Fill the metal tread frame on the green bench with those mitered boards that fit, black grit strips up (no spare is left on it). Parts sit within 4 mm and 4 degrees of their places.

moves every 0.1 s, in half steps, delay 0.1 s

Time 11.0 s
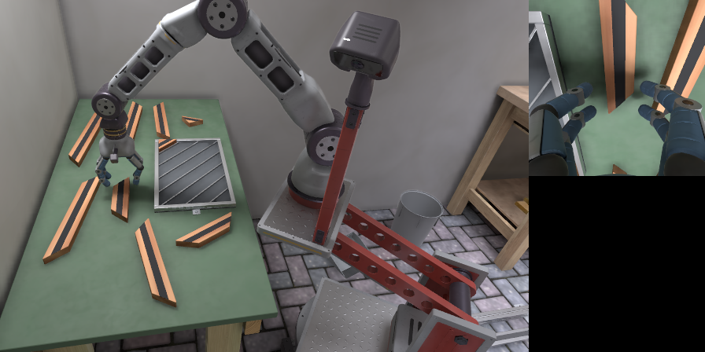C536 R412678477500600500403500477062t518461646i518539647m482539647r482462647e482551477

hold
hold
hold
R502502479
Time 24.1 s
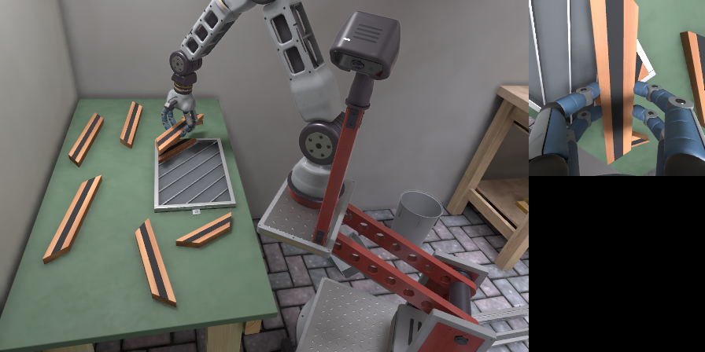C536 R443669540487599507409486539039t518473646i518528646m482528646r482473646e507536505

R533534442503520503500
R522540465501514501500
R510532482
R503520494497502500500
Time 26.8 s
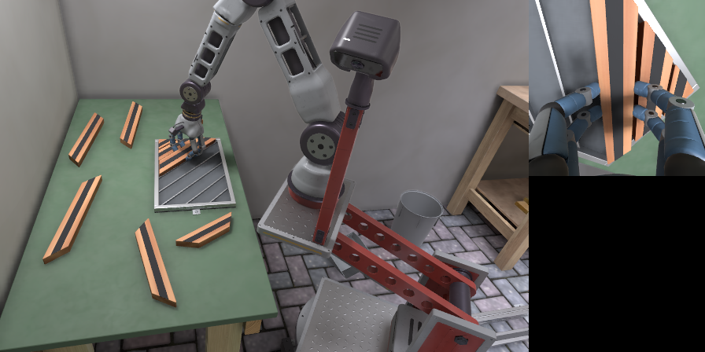C536 R451683527485598510417482553041t518472646i518529646m482529646r482472646e502538502

R499496501t500500499i500501500
R499494501t500499500i500501500m500501500r500499500
R500484503t500496500i500505500m500505500r500496500
R497470503t500491500i500509500m500509500r500491500
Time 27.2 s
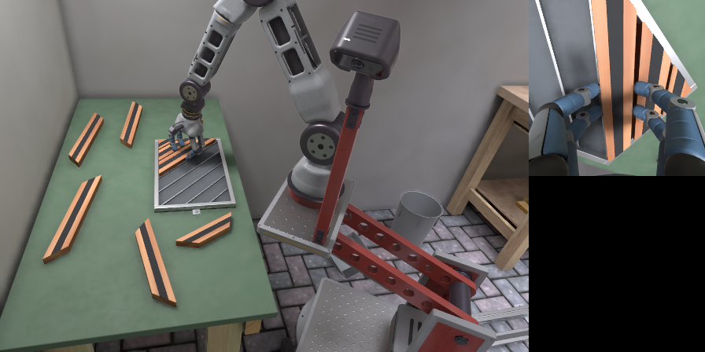C536 R450682528485598510417482553044t518470646i518530646m482530646r482470646e503538502

R482452516499496499500t500492500i500507500m500507500r500492500
R461446531499492499500t500499500i500501500m500501500r500499500
R439458552497484497500t500499500i500501500m500501500r500498500
R424478563497478494500t500498500i500502500m500502500r500498500
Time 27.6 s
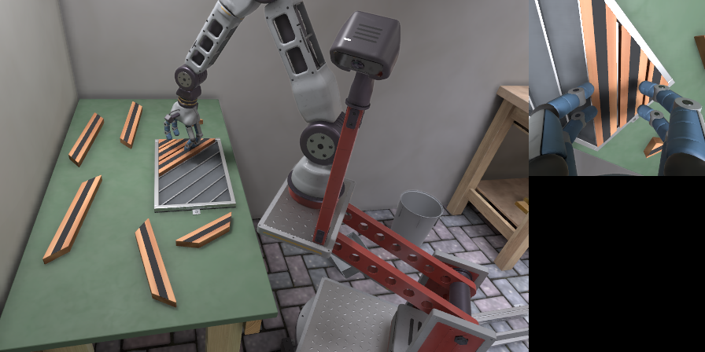C536 R447674531486599509416483551058t518463646i518537646m482537646r482463646e507535501

R417492569496474493500
R416496568496470493500
R419500568497470491500
R420500567497468491500
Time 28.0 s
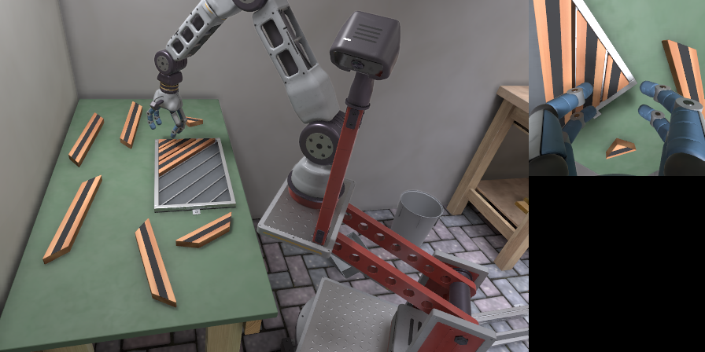C536 R429671545490599504406489533061t518461646i518538646m482538646r482462646e499543509

R421500565499468493500
R421500565499470493500
R420502567500470494500
R419502568500470494500
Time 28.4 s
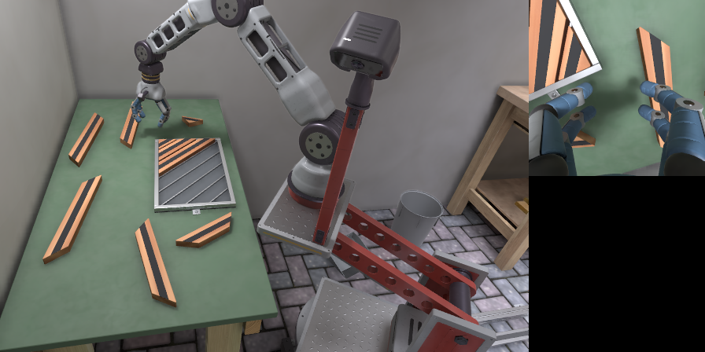C536 R413671558495600501401495513062t518461646i518539646m482539646r482462646e488555517

R419506568500470494500
R417510567500474494500
R427520560502478496500
R442528546502486496500
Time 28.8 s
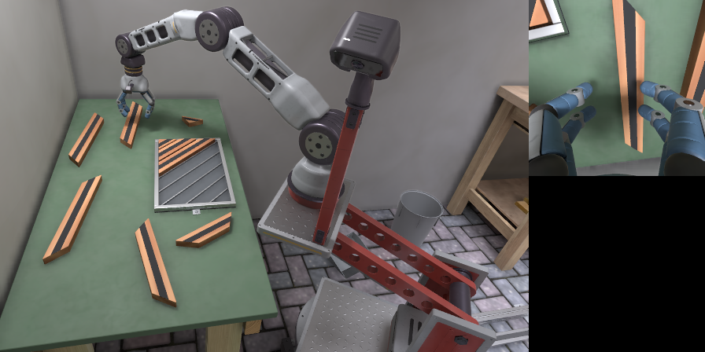C536 R397673571500600499400500493062t518461646i518539646m482539646r482462646e476575525

R467530526501492499500
R484526512
R497512503
hold
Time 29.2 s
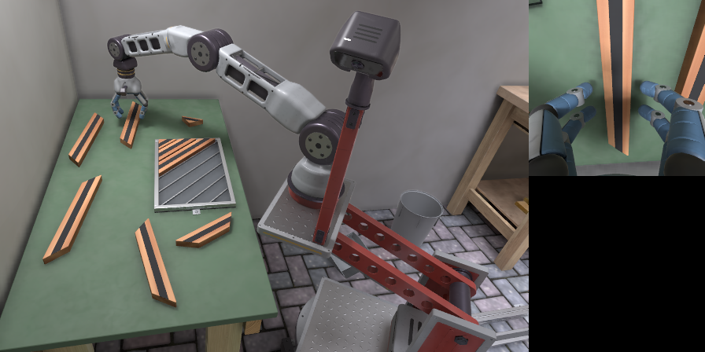C536 R391677575501600500401501488062t518461646i518539646m482539646r482462646e470592529

hold
hold
hold
R500512500
R500524500t500502500i500498500m500498500r500501500
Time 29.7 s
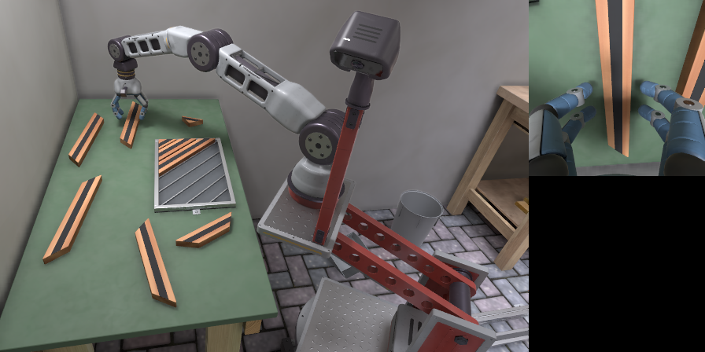C536 R391679576501600500401501488062t518461646i518539646m482539646r482462646e470592529

R500532500t500503500i500496500m500496500r500504500
R499526499t500507499i500489499m500489499r500511499
R499520499t500502500i500498500m500498500r500502500
R500514500t500504500i500497500m500497500r500503500
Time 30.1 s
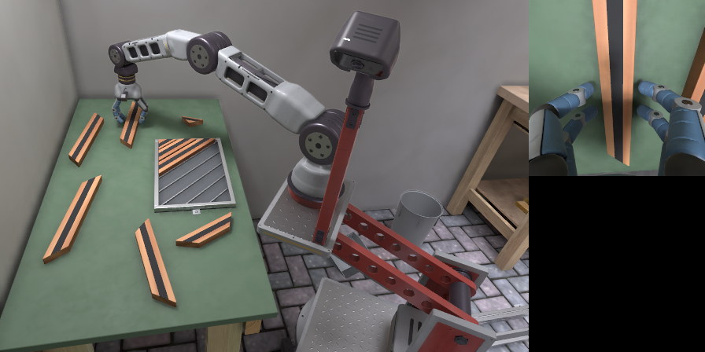C536 R391683576501600500401501488057t518463646i518536646m482536646r482464646e469595529

Rt500504501i500497501m500496501r500504501
Rm500496501
R500500500t500504500i500496500m500495500r500505500
Rt500505500i500495500m500499500r500502500
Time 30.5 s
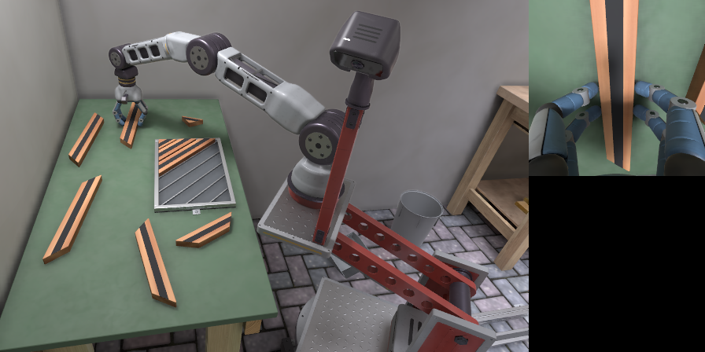C536 R391685575501600500401501488046t518469646i518531646m482531646r482469647e469595530

Rt500505500i500499500r500501500
Rt500506499i500491498m500490498r500511498
Rt500514496i500478493m500476493r500523493
R500496500t500522491i500466486m500465486r500534486
R500486500t500522491i500466486
R501466499t500522492i500467487
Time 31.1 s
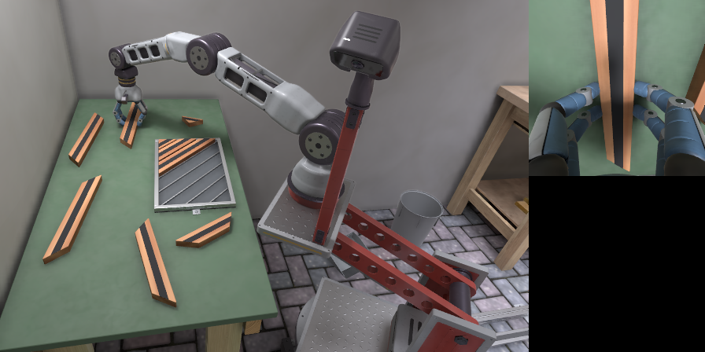C536 R391685575501600500401501488039t518473646i518528646m482528647r482473647e469595530

R504444496500502500500
R518430484501506501500
R541432462500510503500
R563448441501514504500
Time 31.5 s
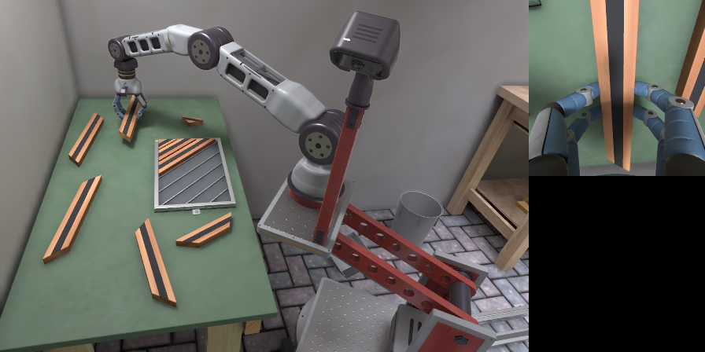C536 R392678575501600500401501489039t518473646i518528646m482528646r482473646e471588528

R576470432500518506500
R580488428500522506500
R583496428500524506500
R582498426501526507500
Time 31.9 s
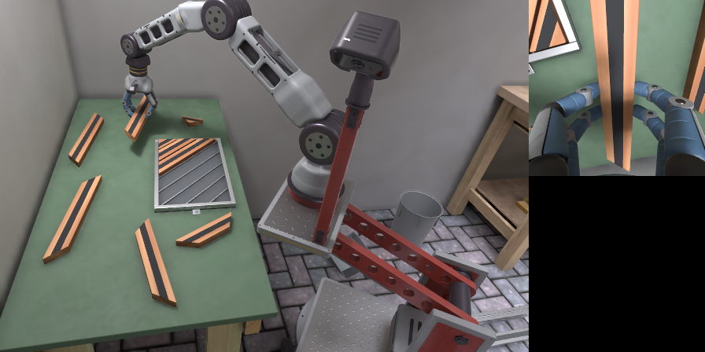C536 R404669564497600501400497499039t518473646i518528646m482528646r482473646e482563520

R580498428501526507500
R579500426500528506500
R579502426501528504500
R580500428503526506500
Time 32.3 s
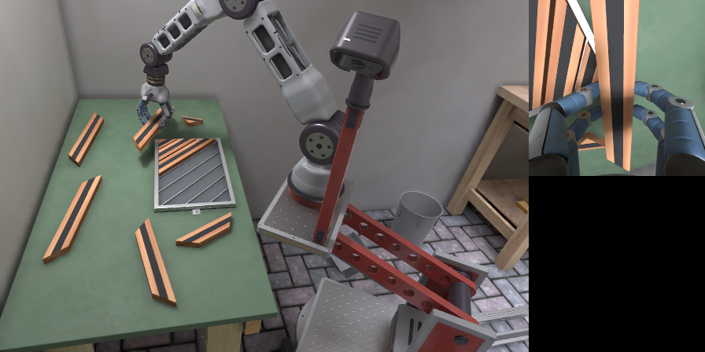C536 R420669549492600503402492517039t518473646i518528646m482528646r482473646e494547511

R579498429501526507500
R580498428500524506500
R579500426500524506500
R579504426501522504500
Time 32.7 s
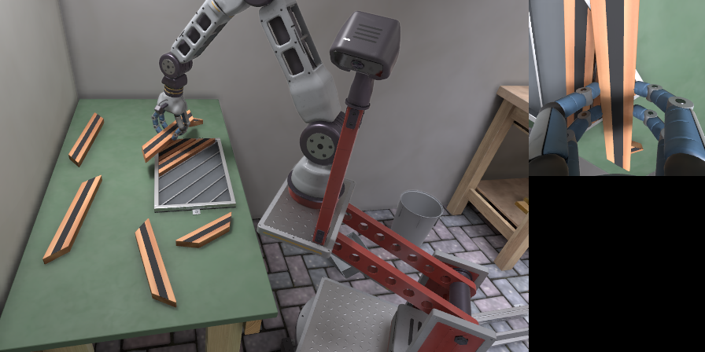C536 R438669533488599506408486537039t518473646i518528646m482528646r482473646e504537502

R577508427500522503500
R569520436501518501500
R553534451501512501500
R532538470500506503500
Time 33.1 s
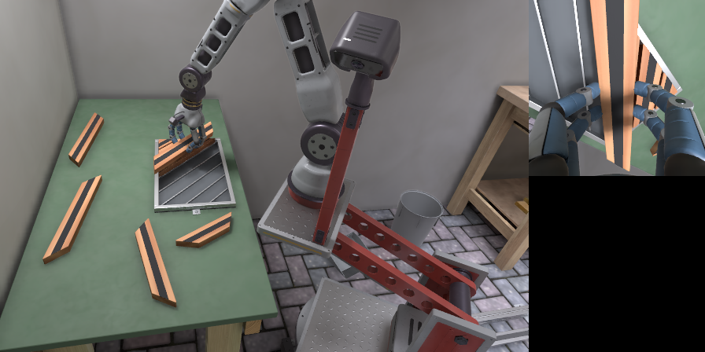C536 R454671519486599509415483550039t518473646i518528646m482528646r482473646e513531495

R514532489
R503520497497502500500
hold
hold
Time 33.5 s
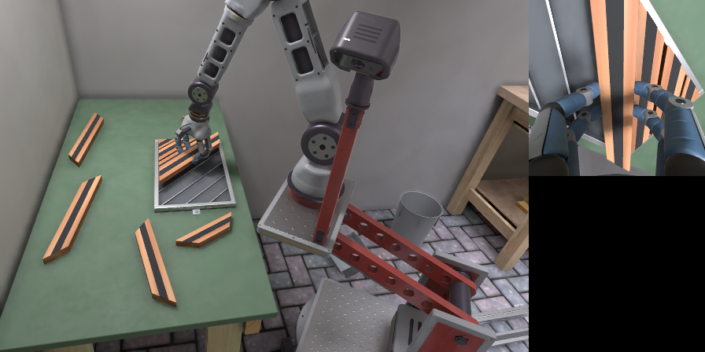C536 R458677516485598510417482552039t518473646i518528646m482528646r482473646e510532494

hold
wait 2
R500502500501500499500
R500506500
R500510500501500499500
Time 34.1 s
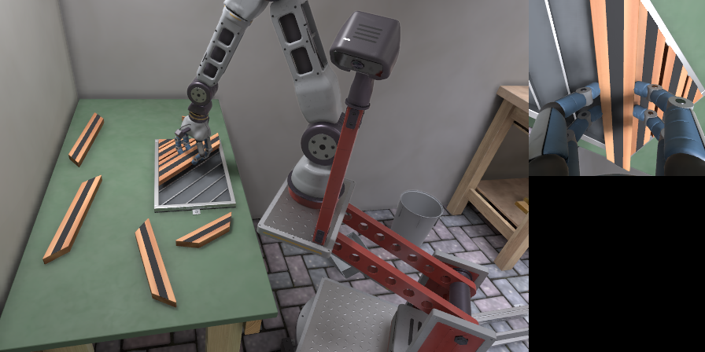C536 R458678516486599509417483553039t518473646i518528646m482528646r482473646e510532495

R500512500
R500512500
R500510500
R500510500
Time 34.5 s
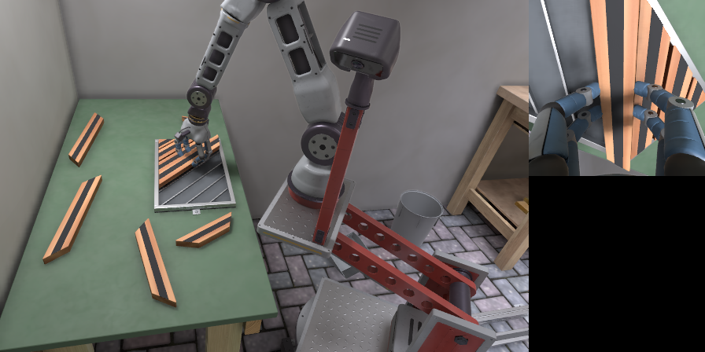C536 R458680516487599510417483553039t518473646i518528646m482528646r482473646e507534495

R500510500
R500510500
R500508500
hold
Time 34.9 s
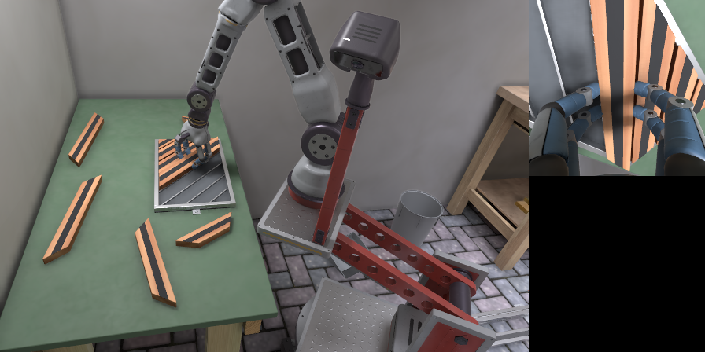C536 R458682516487599510417483553039t518473646i518528646m482528646r482473646e505535496

hold
hold
Rt500511497i500483495m500482495r500517495
R500500500t500501500i500499500m500499500r500501500
Rt500499500i500501500m500501500r500499500
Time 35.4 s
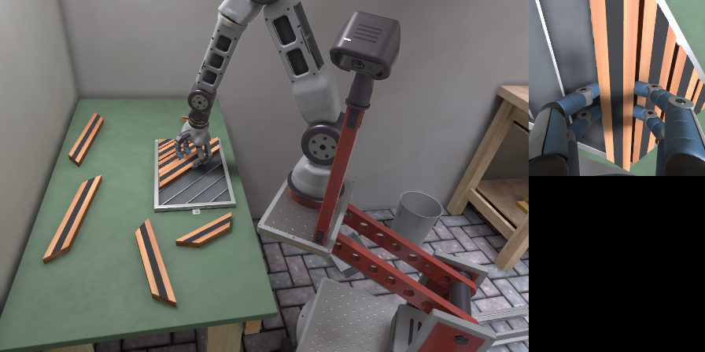C536 R458682516486599510417483553040t518472646i518528646m482528646r482472646e505535496

R500498500
R500496500t500500499i500501500m500501500
R499494501i500501500m500501500r500500499
R497484500t500496500i500505500m500505500r500496500
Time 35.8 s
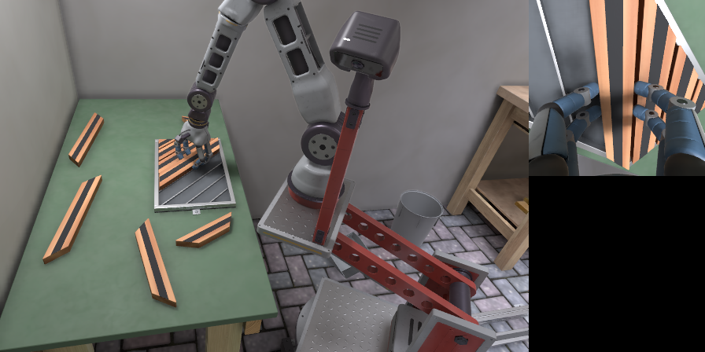C536 R458682516486599510417483553044t518470646i518530646m482530646r482470647e506535496

R496470501t500491500i500509500m500509500r500491500
R477454505500498500500i500508500m500508500
R453448511499494499500t500499500i500501500m500501500r500499500
R426458517500490497500t500499500i500501500m500501500r500498500
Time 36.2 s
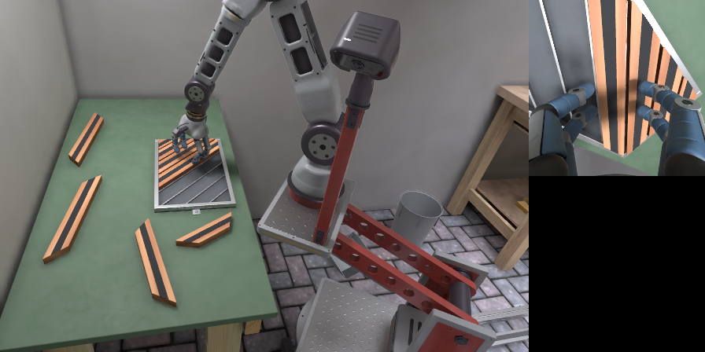C536 R455675516486599510416483552058t518463646i518537646m482537646r482463647e509533494

R406476522500486497500t500498500i500502500m500502500r500498500
R394492525502482496500
R393498523502480496500
R393500523502478496500
